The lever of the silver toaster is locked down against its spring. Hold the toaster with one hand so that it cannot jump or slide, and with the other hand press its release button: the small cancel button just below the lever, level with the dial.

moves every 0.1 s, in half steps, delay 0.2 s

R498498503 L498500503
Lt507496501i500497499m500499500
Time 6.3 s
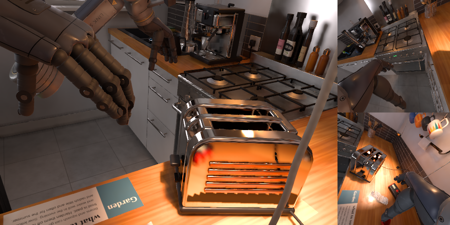C529 R476536316510599511599490501096t515488623i521606624m504606625r487607622l472604602e403551293 L501558432511599489445496417096t515512623i521394624m504394625r487393622l472396602e426558393

Lt537474501i501491496m500491499r500496499
Lt558443487i503475486m500478495r499487495l497496497
Lt550418467i505470479m500461483r497472485l494491493
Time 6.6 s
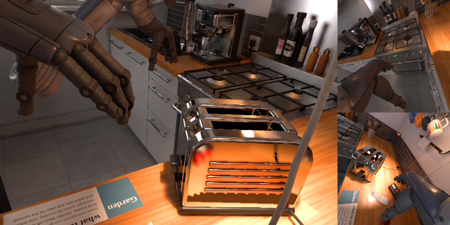C529 R475536316510599511599490501096t515488623i521606624m504606625r487607622l472604602e403551293 L501558432511599489445497417096t516511623i521394624m504394625r487393622l472396602e426558393

L499498502t510412453i505470475m500465479r496469480l490484486
Lt486438464i503484485m501478484r496479484l491484485
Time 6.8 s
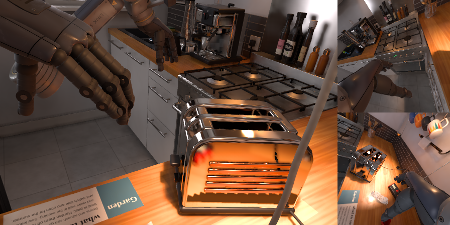C529 R475536316510599511599490501096t515488623i521606624m504606625r487607622l472604602e403551293 L501558432511599489445497417089t552489624i522385620m504384624r487388620l471395602e426558393

Lt480468480i501495495m501491491l494492492
Lt488490495i501499498m500499499r499498498
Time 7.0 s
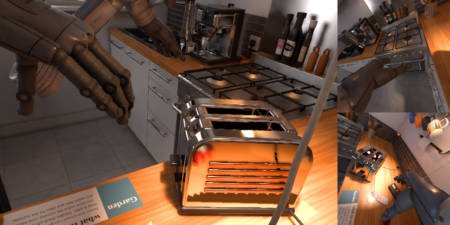C529 R475536316510599511599490501096t515488623i521606624m504606625r487607622l472604602e403551293 L501558432511599489445497417055t579430595i525365606m504356611r485366608l467389598e426558393

Lt494502506i501509508m500524517r500512510l499501500
L498500503t491511513i502516513m500581518r504560521l502525513
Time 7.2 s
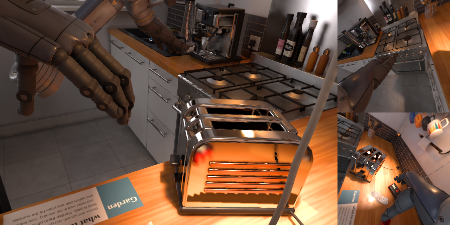C529 R476536316510599511599490501096t515488623i521606624m504606625r487607622l472604602e403551293 L501558432511599489445497417032t561400576i527359600m505348603r483358600l462382591e426558393

Lt484517516i502523517m501607479r507598492l511566504
Lt477518512i502518512m501581443r507587450l517577471
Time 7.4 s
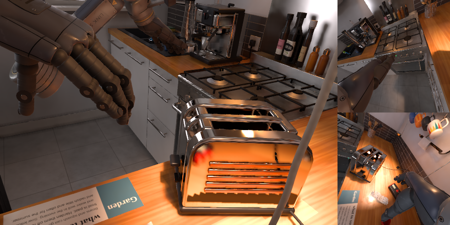C529 R476536316510599511599490501096t515488623i521606624m504606625r487607622l472604602e403551293 L501558432511599489445497417028t558399578i527361602m504353608r483360603l461383592e426558393

Lm501532445r504543439l512551450
Lt490505501i500509504l507515460
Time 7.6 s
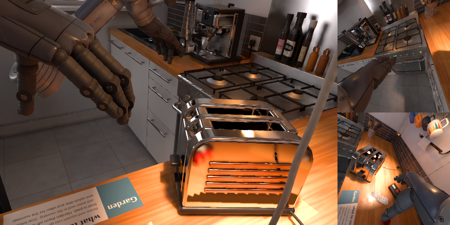C529 R476536316510599511599490501096t515488623i521606624m504606625r487607622l472604602e403551293 L501558432511599489445497417000t550409589i529374613m505428620r486419620l466412606e426558393

Lt497503501m500499493l502499484
Lt500502500m500500497r500500497l501499495
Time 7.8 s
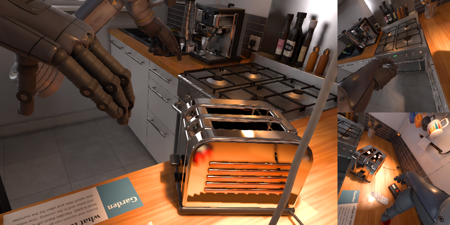C529 R476536316510599511599490501096t515488623i521606624m504606625r487607622l472604602e403551293 L501558432511599489445497417000t534419595i530384619m505460568r490463565l477464564e426558393

Rt507504501i500503499m500501500
Rt537527501i501509496m500509499r500504499
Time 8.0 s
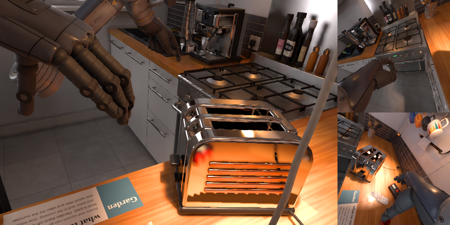C529 R476536316510599511599490501096t515488623i521606624m504606625r487607622l472604602e403551293 L501558432511599489445497417000t532420594i529389621m506460566r490462560l478463557e426558393

Rt558557487i503525486m500522495r499513495l497504497
Rt550582467i505530479m500539482r497528485l494509493
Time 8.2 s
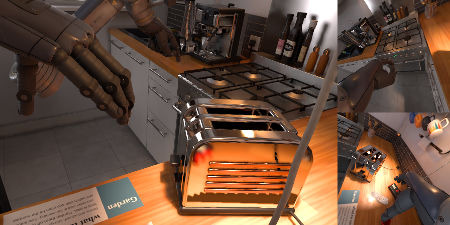C529 R476536316510599511599490501096t516489623i521606624m504606625r487607622l472604602e403551293 L501558432511599489445497417000t533421595i529390621m505460564r490462559l478463555e426558393

Rt510588453i505530475m500535479r496531480l490516486
Rt486562464i503516485r496521484l491516485
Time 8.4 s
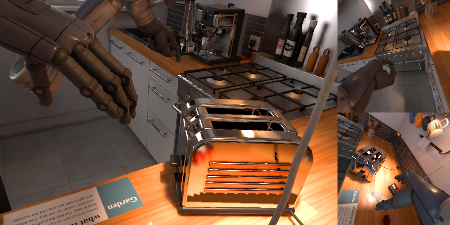C529 R476536316510599511599490501082t565525619i523621617m504622623r487615619l471605602e403551293 L501558432511599489445497417000t533422595i529390621m505460564r490463559l478463554e426558393

Rm501509491r498511489l493513487
Rt488510495i500503496m501503497l497505494
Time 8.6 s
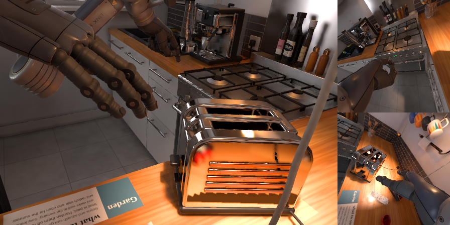C529 R476536316510599511599490501054t580570594i525635606m504644611r485633608l467611598e403551294 L501558432511599489445497417000t533422595i529390621m505460564r490463559l478463554e426558393

Rt492505498m500502498l499503496
R501500505 L496502500501502498500
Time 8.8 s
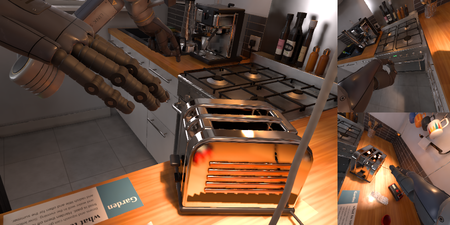C529 R476536316510599511599490501033t563599577i527642599m504651603r483642600l461620589e403551294 L501558432511599489445497417000t533422595i529390621m505460564r490463559l478463554e426558393

R507502509498502499500i500501499 L493506496502506497500
R516504516i500501499 L488512488504510493500
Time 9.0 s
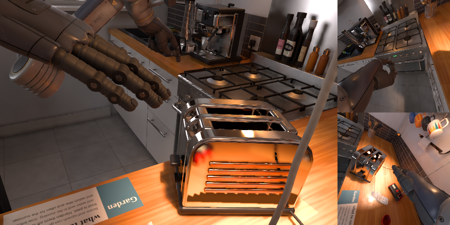C529 R476536316510599511599490501030t559602575i526641600m505653602r483644598l460622586e403551293 L501558432511599489445497417000t533422595i529390621m505460564r490463559l478463554e426558393

R527506525499504497500t501500500 L483520478506516490500
R539512535498506496500i500501498 L476530469510522487500
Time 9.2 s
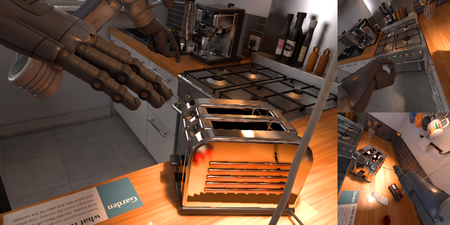C529 R476537317510599510599490500028t556604575i526641600m504653602r483644597l460623585e404552294 L500559431512599489443498418000t533422595i529390621m505460564r490463559l478463554e425559393

R549516543498508496500 L470536464512528484500
R555516549498508496500 L469538463513530482500
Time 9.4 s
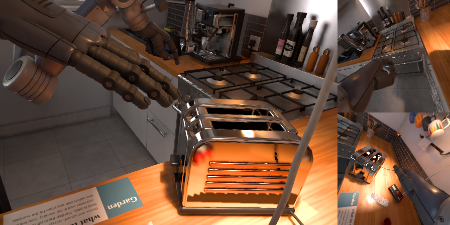C529 R479537319511599510599489499029t556604575i526642599m504653602r483644597l460623585e406552295 L499561428515598491439502421000t533422595i529390621m505460564r490463559l478463554e421563392

R560516552496508495500t499501500i500501499 L469538463513528482500
R561518553496510495500i500501499 L470538461513528482500
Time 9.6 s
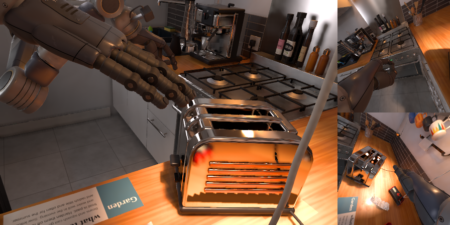C529 R485539323512599509599488496029t557603575i526641601m504653602r483644597l460623585e409552297 L496565424520598494431509428000t533422595i529390621m505460564r490463559l478463554e413571391

R561518553496510495500e532494528 L470538461513530482500
R561520550497510493500t498501500i501502498e533496531 L470538461512530484500
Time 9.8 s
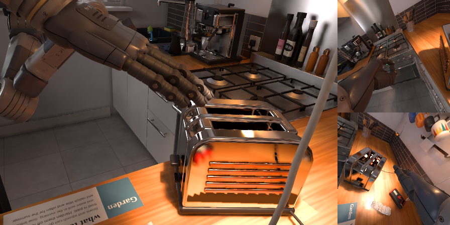C529 R492541328514599507599486494028t557603575i526640601m504653602r483644597l460623585e413552301 L493569420526596496425518437000t533422595i529390621m505460564r490463559l478463554e405579393

R559522549495510492500t501500500i501503496e536502538 L471540462510530483500
R558526551495514492500t501500500e535502539 L476540462511530481500
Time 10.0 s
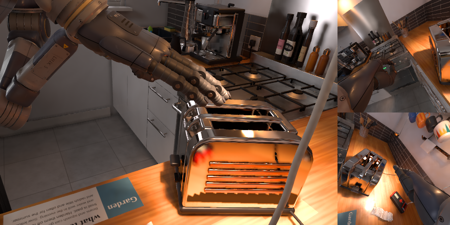C529 R499544334516599506598485490028t556604574i526641600m504653602r483644597l460623585e417551304 L490573415532595498420527447000t533422595i529390621m505460564r490463559l478463554e398588397

R558528551495516492500i500501499 L482540464513528482500
R556530550495520490500t501500500i500500499 L489540463512528484500
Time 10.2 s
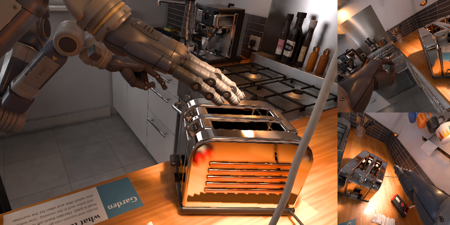C529 R505546339518598503598482486029t556604574i527642599m504653602r483644597l460623585e421551308 L488578411538592498416534458000t533422595i529390621m505460564r490463559l478463554e391596404

R556534550493522489500i500501499 L497540463512530484500
R555536549491522488500i500501498 L501538463513530482500
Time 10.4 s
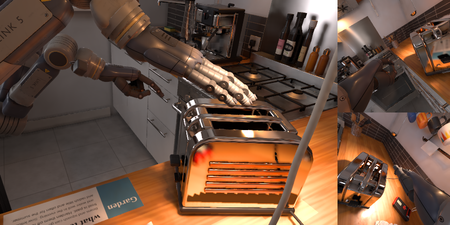C529 R512549344521598501596480481029t557604574i527642599m504653602r483644597l460623585e425551312 L486582406545589498415542469000t533422595i529390621m505460564r490463559l478463554e387603412

R555538549491524488500 L501540463513530482500
R555538549491524488500t499500500 L502540462513530482500
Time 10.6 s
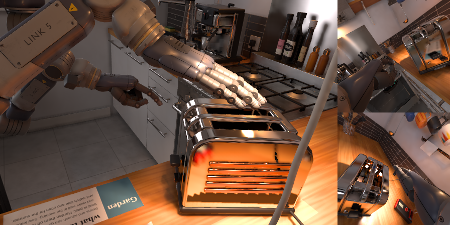C529 R519553349524597496593476473029t557603574i527642599m504653602r483644597l460623585e428552318 L486586402550587497415549481000t533422595i529390621m505460564r490463559l478463554e385609421

R555538549491524488500i500499500 L504540463512528484500
R554538546491524488500i500503496 L504538463510528483500
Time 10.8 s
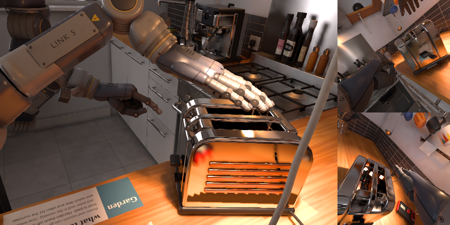C529 R525557354528596491589471466029t557603574i527642599m504653602r483644597l460623585e432552324 L487590398555583496417555493000t533422595i529390621m505460564r490463559l478463554e385614430

R550538544493524489500 L504538463511530481500
R544532540495520490500 L502536466512528484500
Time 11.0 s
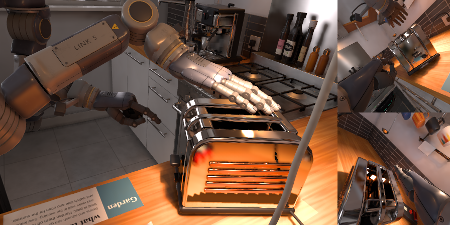C529 R533563361531594484583465457028t556604574i526639602m504653602r483644597l460623585e437552337 L488596392561579493421561507000t533422595i529390621m505460564r490463559l478463554e386617441

R536524533495516490500 L500532472511524486500
R524516522495512492500i500499500 L499524478507518488500
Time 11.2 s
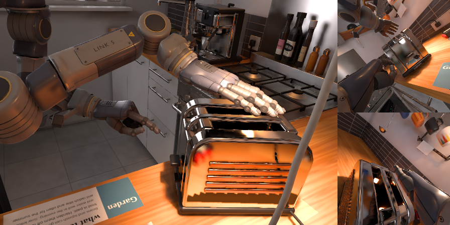C529 R537566364533592480579461452028t556604574i526640601m504653602r483644597l460623585e438552342 L488599389564576490426565516000t533422595i529390621m505460564r490463559l478463554e387618445

R513510513498508496500i501503496 L499516486504512493500
R506504506499504497500 L501508491502508497500
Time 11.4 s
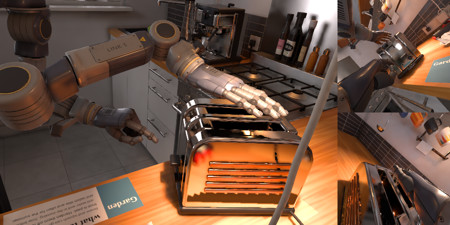C529 R542569368535591476574458448029t556604574i526641600m504653602r483644597l460623585e440551351 L489603386567573488431568526000t533422595i529390621m505460564r490463559l478463554e387619450

hold
Ri500503496
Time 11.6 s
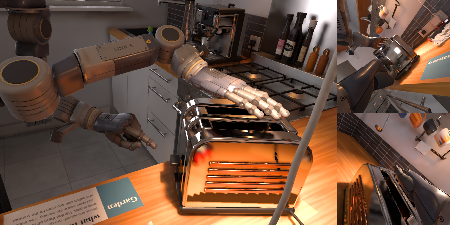C529 R544570369535590473572456446028t556604574i526640602m504653602r483644597l460623585e440550357 L489605384569571485435569531000t533422595i529390621m505460564r490463559l478463554e388619452

Ri500499500
Ri500503496
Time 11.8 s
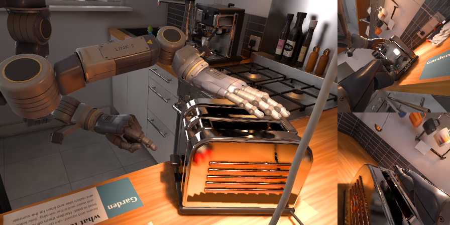C529 R544570369535590473571456446029t556604574i527641600m504653602r483644597l460623585e440550357 L489605383569571485436570531000t533422595i529390621m505460564r490463559l478463554e388619452

hold
hold
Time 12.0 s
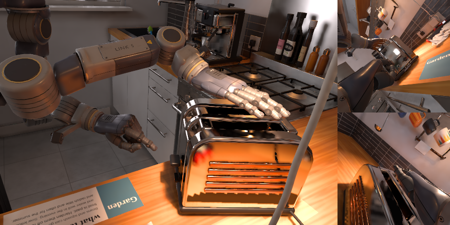C529 R544570369535590473571456446028t556604574i526639602m504653602r483644597l460623585e440550357 L489605383569571485436570531000t533422595i529390621m505460564r490463559l478463554e388619452

R496498500 L496498500
Ri500499500
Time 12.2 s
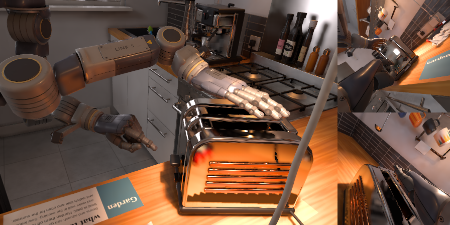C529 R544570369535590473572456446028t556604574i526641600m504653602r483644597l460623585e440550357 L489605384569571485436570531000t533422595i529390621m505460564r490463559l478463554e388619452

R496498500i500503497
L497498501
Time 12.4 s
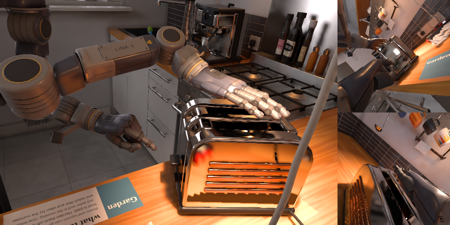C529 R544570369535590473572456446029t556604574i526641600m504653602r483644597l460623585e440550357 L489605384569571485435570531000t533422595i529390621m505460564r490463559l478463554e388619452

hold
R496502500i500500499
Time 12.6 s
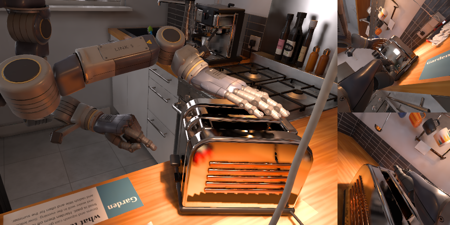C529 R544570369535590473572456446028t556604574i526640601m504653602r483644597l460623585e440550356 L489605383569571485436570531000t533422595i529390621m505460564r490463559l478463554e388619452

R496518500i500500499
R498536499i500500499
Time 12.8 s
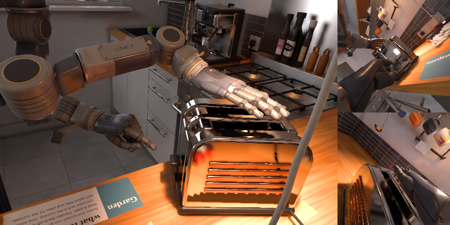C529 R544570369535590473572456446029t556604574i526643598m504653602r483644597l460623585e440550356 L489605384569571485435570531000t533422595i529390621m505460564r490463559l478463554e388620452

R498540499i501503496
R497536501
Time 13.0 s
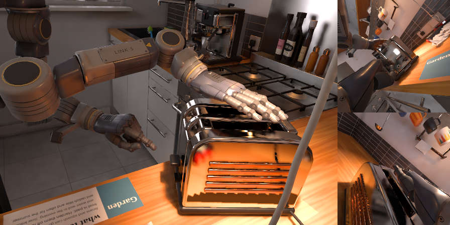C529 R544573369535590473572456446028t556604574i526640601m504653602r483644597l460623585e440551356 L489605384569571485436570531000t533422595i529390621m505460564r490463559l478463554e388619452

R497528501
R496528500t499500500i501502497m500499502r500499501
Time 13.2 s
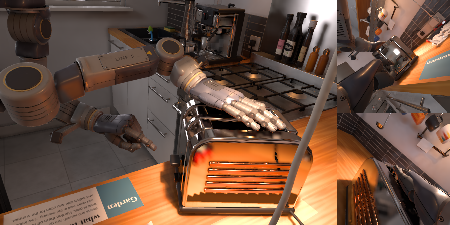C529 R544578369536590473571455446028t556604574i526641600m504653602r483644597l460623585e440553356 L489605384569571485435570531000t533422595i529390621m505460564r490463559l478463554e388620452

R496528500i501501497
Rt499500500
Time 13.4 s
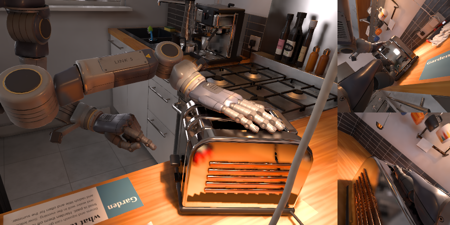C529 R544578369537589473571454446030t555604574i526643598m504654600r483646596l460624585e439555356 L489604384569571485436570531000t533422595i529390621m505460564r490463559l478463554e388619452

R497528501i500501497m500498502l499500500
Rt501500501i500501497r499498503
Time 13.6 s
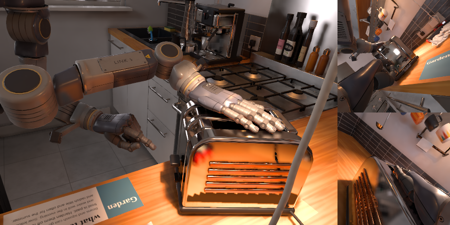C529 R544578369537589473571455446030t554604574i527643598m504655600r483646596l461624584e439555356 L489605384569571485436570531000t533422595i529390621m505460564r490463559l478463554e388619452

Ri500501497
R497528498t500500501i501501497m501497503l499500500
Rt500500501i502500497m501497504r500497504
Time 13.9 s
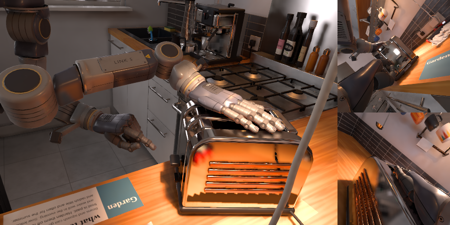C529 R544578370537589474571455446030t555604574i526643597m504655600r482646596l460624584e439555356 L489605384569571485436570531000t533422595i529390621m505460564r490463559l478463554e388619452

Rt500500501i503501496l500499501
Rm502496505l501500500 L501500498
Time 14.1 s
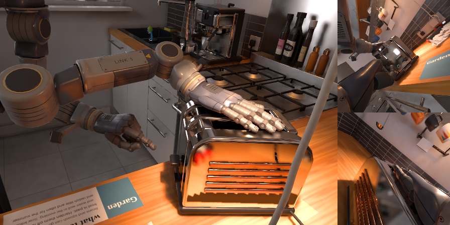C529 R544579370537589474571455446031t557604574i525644597m503655600r481646596l459624584e439555356 L489605384569571485436570531000t533422595i529390621m505460564r490463559l478463554e388619452

Rt500499501i500500501r501496505l501500500 L505504496
Rt499500501i499500501 L511508493
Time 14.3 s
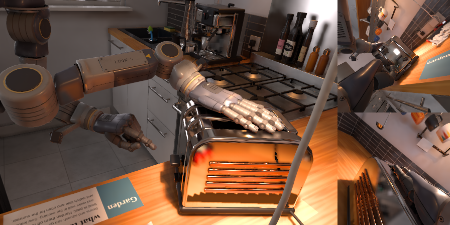C529 R544579370537589474571455446031t557603574i527643596m504655600r481646596l459624584e439555356 L489605384569571485436570531000t533422595i529390621m505460564r490463559l478463554e388619452

Rt498501501i499499503l500498502 L522516490
R498528496t497501500r501495505 L530520485
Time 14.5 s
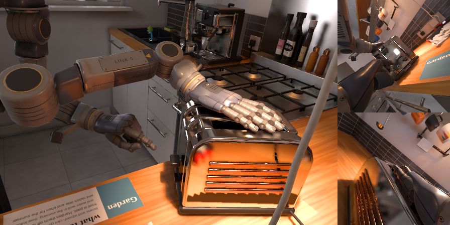C529 R544579370537589473571455446032t559603574i528645594m504655600r481646596l460624584e439555357 L489605384569571485436570531000t533422595i529390621m505460564r490463559l478463554e388619452

Rm502495505l500499500 L535524484
Rt498501500m501495505r501496504l500499501 L535522484
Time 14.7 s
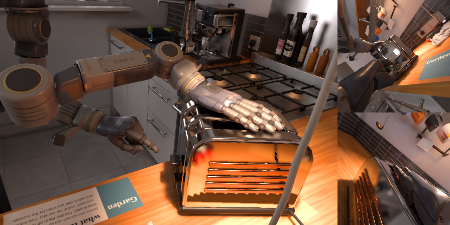C529 R544578370537589473571455446032t558603575i527644595m504655601r482646596l460624584e439555357 L491606383569571485436570531000t533422595i529390621m505460564r490463559l478463554e388619450

Rm501495505 L531516488
R497528498m501495506l500500501 L525510494
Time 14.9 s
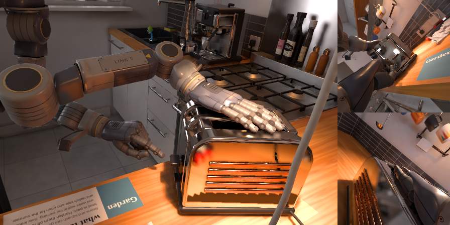C529 R544578370537589473571454446030t555604574i527644596m505654601r482646597l460623584e439555357 L495609381569571485436570531000t533422595i529390621m505460564r490463559l478463554e388619446

Rt499500501m501495506l500499501 L520504498
Rt499500501r501496505 L514502499
